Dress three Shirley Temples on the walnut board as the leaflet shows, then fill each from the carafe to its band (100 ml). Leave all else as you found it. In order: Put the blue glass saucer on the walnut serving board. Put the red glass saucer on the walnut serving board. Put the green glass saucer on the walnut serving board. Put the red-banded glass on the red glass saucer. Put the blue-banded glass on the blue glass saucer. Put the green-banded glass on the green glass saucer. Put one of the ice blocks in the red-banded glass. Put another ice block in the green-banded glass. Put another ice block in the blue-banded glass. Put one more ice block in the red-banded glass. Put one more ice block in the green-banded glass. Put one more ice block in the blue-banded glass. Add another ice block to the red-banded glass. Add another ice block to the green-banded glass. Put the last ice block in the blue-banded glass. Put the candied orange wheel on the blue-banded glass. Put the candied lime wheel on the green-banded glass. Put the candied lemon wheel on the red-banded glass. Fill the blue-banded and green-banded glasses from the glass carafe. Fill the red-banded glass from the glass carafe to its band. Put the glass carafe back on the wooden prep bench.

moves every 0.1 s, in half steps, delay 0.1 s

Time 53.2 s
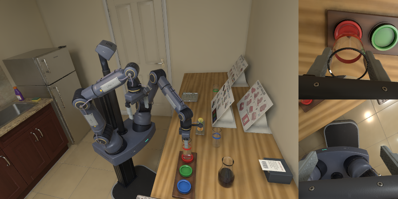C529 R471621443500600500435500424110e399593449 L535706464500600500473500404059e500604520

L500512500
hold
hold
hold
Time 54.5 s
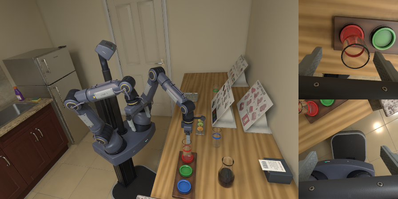C529 R472636435515599501436510424110e389594451 L542694468502600499470499405090e500601525

R479510394501500514500 L606486557497508490500
R476518398495500514500 L604496557497510490500
R475512414495500514500 L602502558497510490500
R481498434497500514500 L602508558497508492500
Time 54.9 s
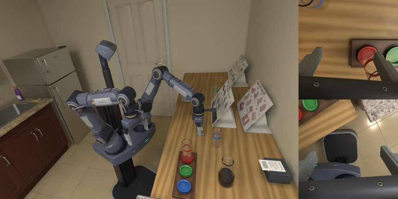C529 R468639414506600501435505424110e394594447 L564691479508600496464499407090e506602531

R489494463497500510500 L604516557497508492500
L602520554497508490500
R498498502 L584518547499508492500
R498498502 L567516538498506494500
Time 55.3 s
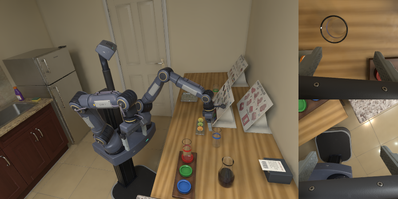C529 R466639407500600500435500424110e398595444 L585695490514599493459500409090e514607533

L538510521
hold
L498498502500500498500
hold
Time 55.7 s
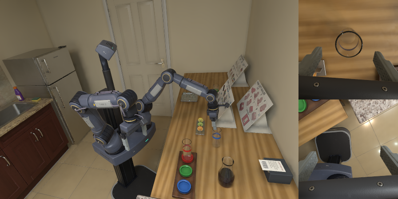C529 R466639407500600500435500424110e398595444 L592697494515599493457500410090e519611534

hold
L498498500
hold
R498498502
L496498500
hold
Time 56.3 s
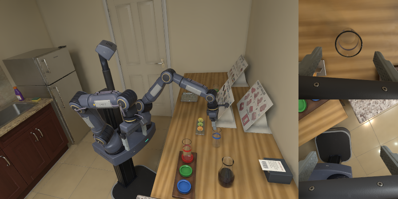C529 R466639407500600500435500424110e398595444 L592697494515599493457500410090e519610534

hold
hold
L502524500
L506550498
L508568499
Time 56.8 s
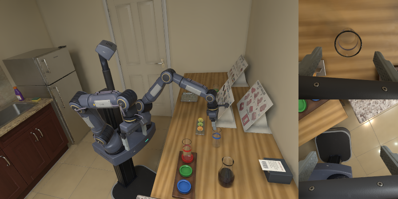C529 R466638407500600500435500424110e398595444 L592698493516599493457500410090e519611534

R498498502 L508566497
L506558496
L506546496
L504524498
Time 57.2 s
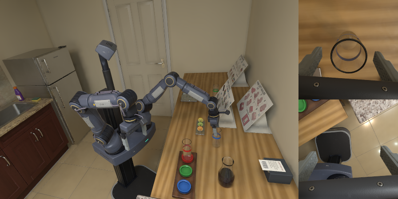C529 R466638407500600500435500424110e398595445 L594712493515599493457500410090e524617530

hold
hold
L496496502500500500463
hold
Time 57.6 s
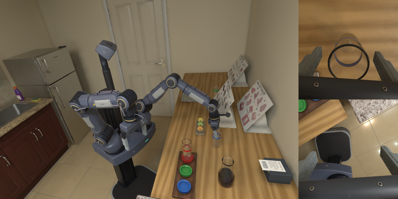C529 R466638407500600500435500424110e398595445 L594715492515599493457500410090e526618530

L498498502
hold
hold
hold
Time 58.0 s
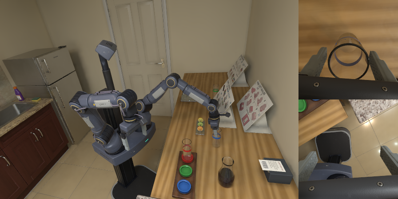C529 R466638407500600500435500424110e398595445 L594715492515599493457500410066e526618530

hold
hold
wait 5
L500498504
hold
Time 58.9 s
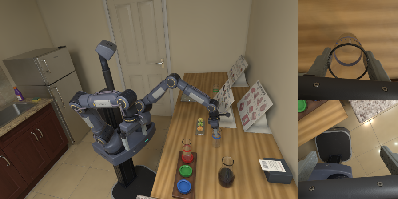C529 R466638407500600500435500424110e398595445 L594715492515599493457500410058e526618530

L500498504500500498500
L498498500
L498494500
L493474493
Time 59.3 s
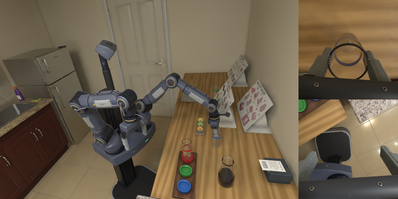C529 R466638407500600500435500424110e398595445 L594715493516598493457500410058e525618530

L483452485
L461448461
L441456435498502500500
L426468420
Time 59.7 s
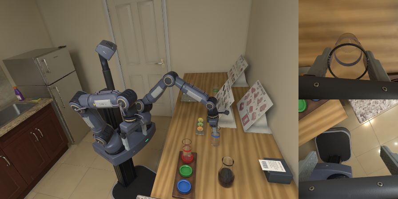C529 R466638407500600500435500424110e398595445 L589707487516598493457500410058e522614530

L424472420500504500500
L424476422
L426476422500504500500
L424478418
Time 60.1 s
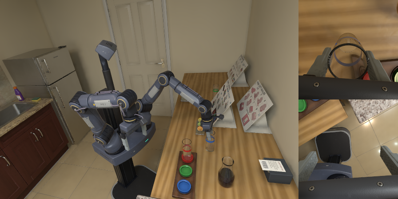C529 R466638407500600500435500424110e398595445 L574702470516598492455500411058e514610524

L426480422
L426480420498502500500
L424480420498504500500
L426484420
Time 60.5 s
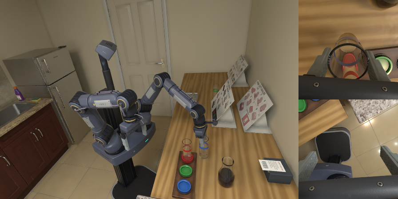C529 R466638407500600500435500424110e398595445 L559699454516598492453500412058e507609516

L424492418500504500500
L422496417
L422498419
L424500420498502500500
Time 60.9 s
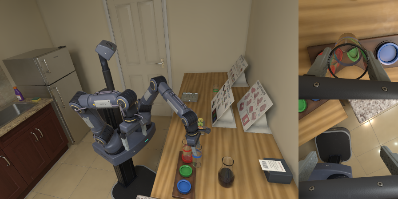C529 R466638407500600500435500424110e398595445 L544698437515598492451501413058e500611507

L428504422498504500500
L426508422
L428510424500502500500
L435510433500502500500
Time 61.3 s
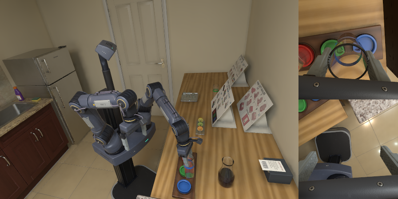C529 R466638407500600500435500424110e398595445 L528699420515598491450500413058e493616497

L452506450
L474502474498502500500
hold
hold
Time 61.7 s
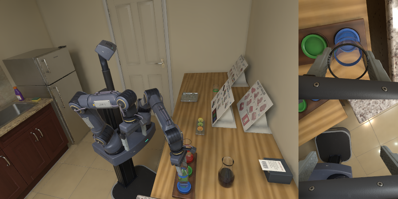C529 R466638407500600500435500424110e398595445 L520701411515598491449500414058e488622489

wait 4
L502496504
hold
hold
hold
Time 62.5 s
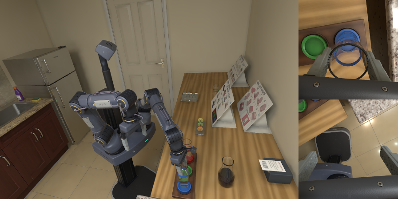C529 R466638407500600500435500424110e398595445 L520701411515598491449500414058e488622489

L498510504
L498524504
L498528504
L500522504
L500520504
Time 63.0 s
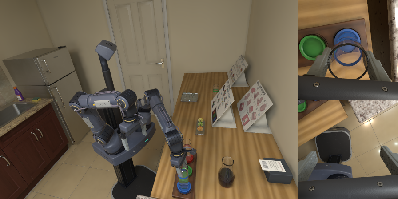C529 R466638407500600500435500424110e398595445 L520705411515598491449500414058e489623488

L500520504500500500522
L500510502
hold
hold
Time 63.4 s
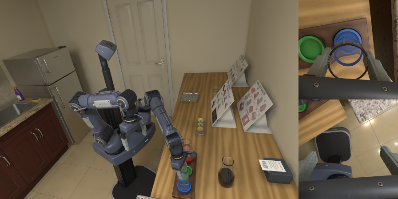C529 R466638407500600500435500424110e398595445 L520709411515598491449500414058e489624487

L498498504
hold
hold
hold
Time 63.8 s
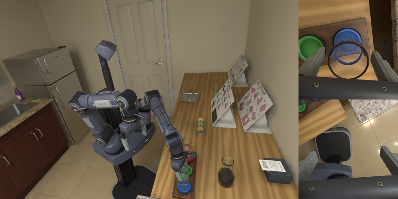C529 R466638407500600500435500424110e398595445 L520709411515598491449500414080e489624487

L500472504
L498442504
L496414506
L496406506
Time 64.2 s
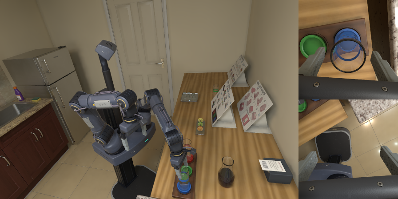C529 R466638407500600500435500424110e398595445 L520702411515598491449500414080e488623488

L498412504
L498434504
L498460504
hold
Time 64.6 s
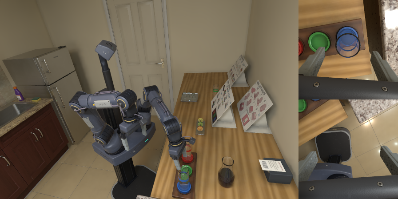C529 R466638407500600500435500424110e398595445 L519686412515598491449500414080e487618491

hold
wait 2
B500501500
B499509504
B498524509
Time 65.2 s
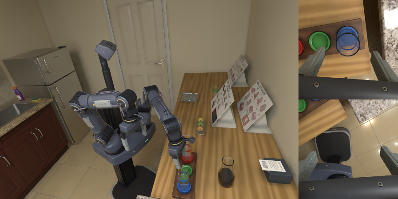C529 R466638407500600500435500424110e398595445 L519685412515598491449500414080e487618492

B497540515
B496550518
B496551519
B496545517
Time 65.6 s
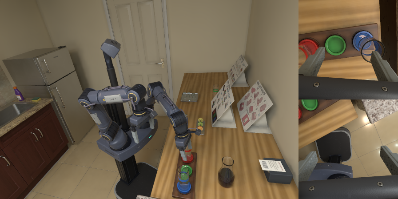C529 R479638421500600500438500422110e410595455 L532685427516598492452500412080e497618506

B498531512
hold
hold
hold
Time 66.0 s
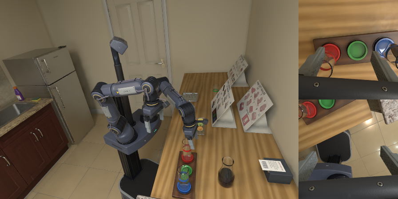C529 R491638434500600499441500420110e420595466 L543685443516598492455500411080e505618519

hold
hold
hold
hold
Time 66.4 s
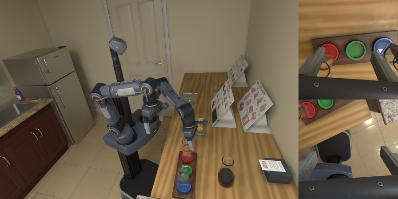C529 R490638433500600500441500420110e420595465 L542685441516598492455500411080e505618519

hold
E498500
E483499
E462499
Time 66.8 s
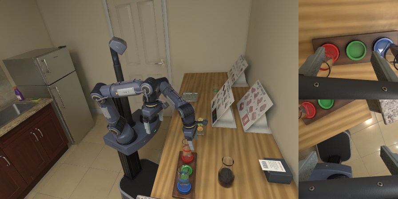C529 R490638433500600500441500420110e420595465 L542685441516598492455500411080e505618519

E449498
E455499
hold
hold
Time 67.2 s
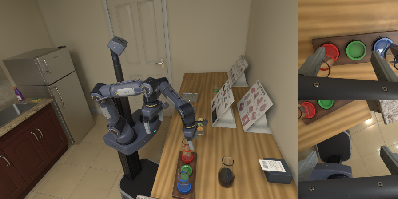C529 R490638433500600500441500420110e420595465 L542685441516598492455500411080e505618519

hold
hold
hold
hold
R479494487 L514498531500496498510
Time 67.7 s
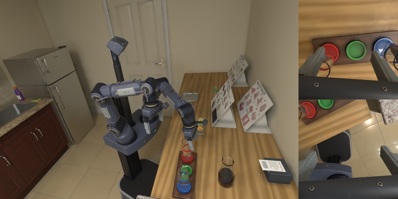C529 R490638433500600500441500420110e420595465 L542685441516598492455500411080e505618519

R458488470 L528498563500492494500
R435486454 L539496590500488492500
R425488446 L544496602500486492500
R420498440 L550496607502486492500
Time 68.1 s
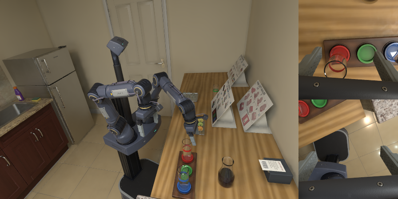C529 R480637425501600500441500420110e416595466 L548685454520598493460502408090e505611526

R422506440 L550496609502486492500
R435510450 L548498609502486492500
R448510463 L550498611502486492500
R473506482 L548498609502486492500
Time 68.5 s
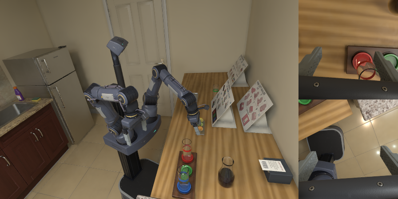C529 R466638414501600500441501420110e410595467 L559685476526596496470504405090e505602540

R490502495 L548498607499486490500
L548500607499486490500
L550500609502484492500
L548500605502484492500
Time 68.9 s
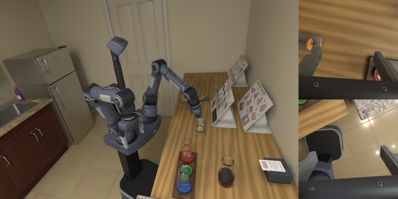C529 R463639412500600500441500420110e409595467 L569685498533594499480506402090e505597553

L548500607502486492500
L548500609501486490500
L546502608501486490500
L546502608502486492500
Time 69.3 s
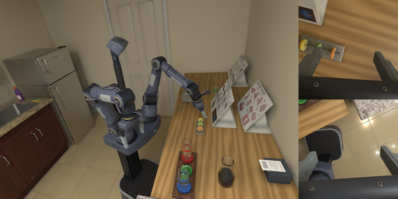C529 R464639412500600500441500420110e409595467 L579686519539592503491507401090e506595563

L548502609502486492500
L548504607501486490500
L546504606501484490500
L546504608499484490500
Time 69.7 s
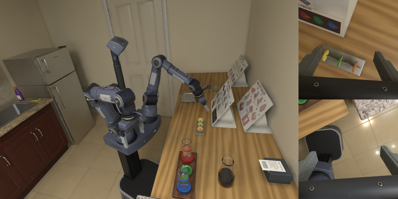C529 R464639412500600500441500420110e409595467 L590687541544590508501509400090e506594571

L548506609500486492500
L546508606502486492500
L548506607501486490500
L546506606501486490500
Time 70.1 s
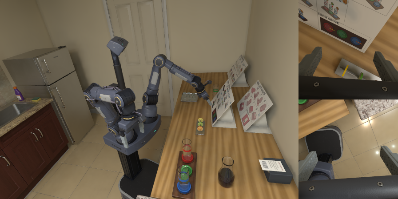C529 R464639412500600500441500420110e410595467 L600688563548587513512508401090e509595576

L548508609501486490500
L546510608501486490500
L546510608499484490500
L546508608500484492500
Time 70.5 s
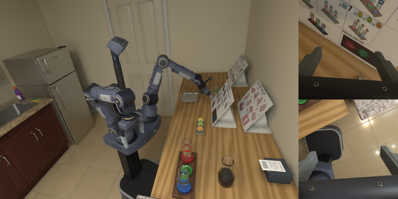C529 R464639412500600500441500420110e410595467 L610690585552584519522508403090e514597578

L546510608502486492500
L546512608501486490500
L546512608501486490500
L546510608501486490500
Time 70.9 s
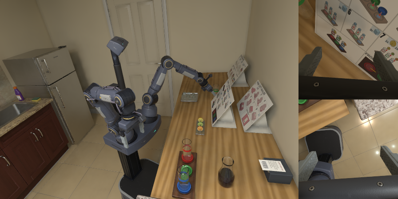C529 R464639412500600500441500420110e410595467 L620693606554580525533506406090e522601581

L544512606501486490500
L544514606499486490500
L544512604499486490500
L544512606501486490500
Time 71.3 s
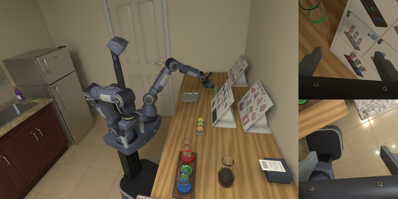C529 R464639412500600500441500420110e409595467 L630696628557577530543504410090e532609588

L546514606502486492500
L546514606502486492500
L544514604501486490500
L535510586501488490500
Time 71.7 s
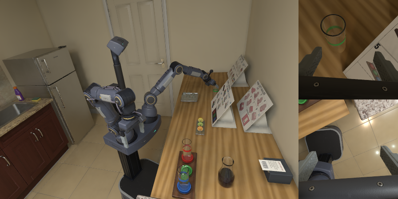C529 R464639412500600500441500420110e410595467 L640699650557573537552502415090e541620597

L528508567500492492500
L516502535500496496500
L505498512
hold
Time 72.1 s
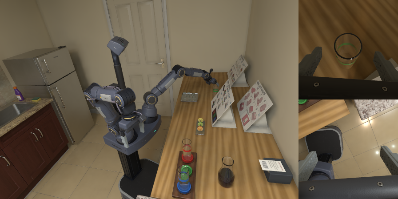C529 R464639412500600500441500420110e410595467 L645701662558571540556500417090e546630604

hold
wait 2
L496498498
L496498496
L496496496
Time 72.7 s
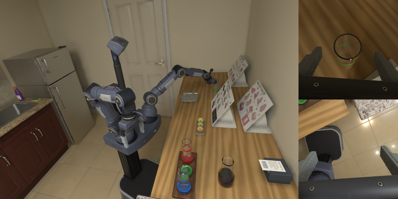C529 R464639412500600500441500420110e410595467 L645701662558571540556500417090e546630604

hold
hold
hold
L500520506
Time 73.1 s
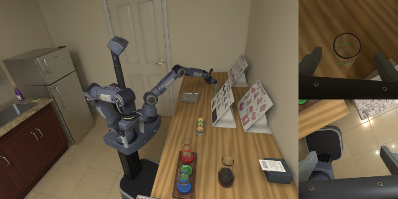C529 R464639412500600500441500420110e410595467 L645701661558571540556500417090e546630604

L507542512
L519554519
L531546522
L529536520
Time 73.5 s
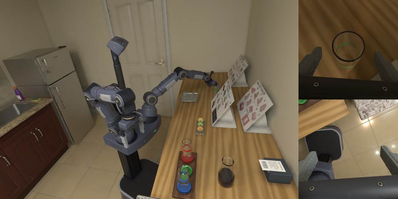C529 R464639412500600500441500420110e410595467 L648709664558571540556500417090e549636606

L521526517
L511512509
hold
hold
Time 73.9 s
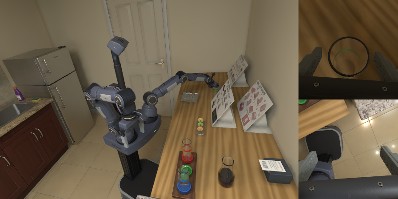C529 R464639412500600500441500420110e410595467 L652714667558571540556500417090e553647609

L496496498500500500462
hold
hold
hold
L498496500
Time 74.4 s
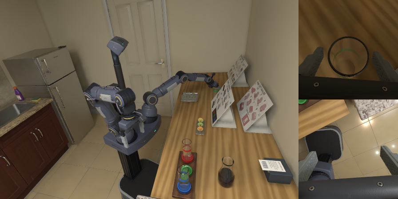C529 R464639412500600500441500420110e409595467 L652714667558571540556500417078e553647609

hold
hold
hold
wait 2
L496468496
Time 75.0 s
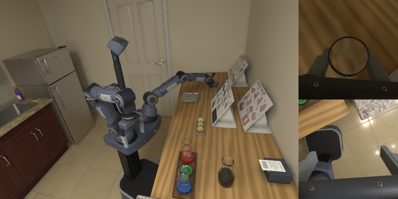C529 R464639412500600500441500420110e410595467 L652714667558571540556500417059e553647609

L489436489502502498500
L479404475502504498500
L466398460500506500500
L459396448500508500500
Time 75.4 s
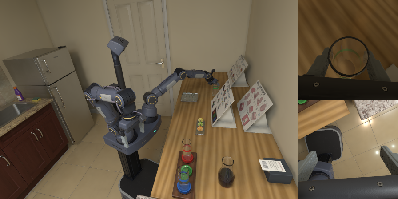C529 R464639412500600500441500420110e409595467 L650702664559571539555500416059e550638607

L451404441500510500500
L442426429500510500500
L435446418498510500500
L431466410498510500500
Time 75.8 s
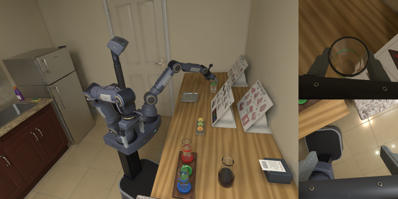C529 R464639412500600500441500420110e409595467 L639685651562571535549500413059e538618601

L429474406500510500500
L426480404500510500500
L428480404500510500500
L428482404498510500500
